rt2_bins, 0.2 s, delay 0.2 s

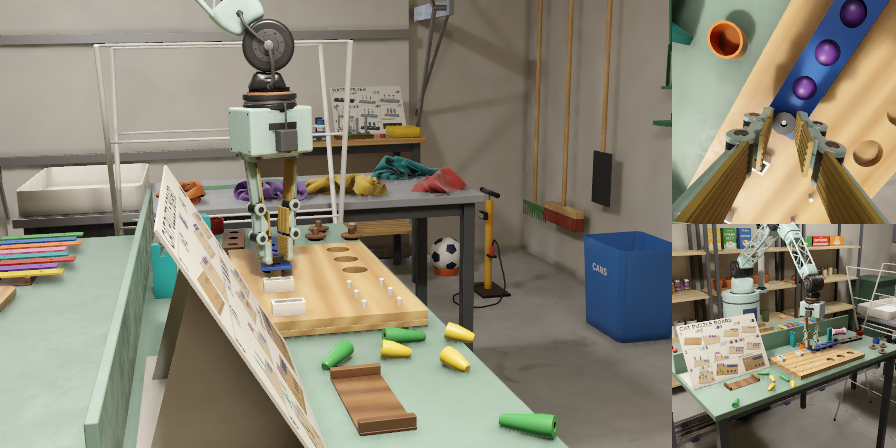R 930 -83 81, 0 -1 -100, 92 40 0, 28. Base. Camera 782 -1412 396, 18 96 -20, 98 -19 -2

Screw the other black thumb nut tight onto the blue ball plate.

0 128 128 128 128 128 66 255 128 128 128
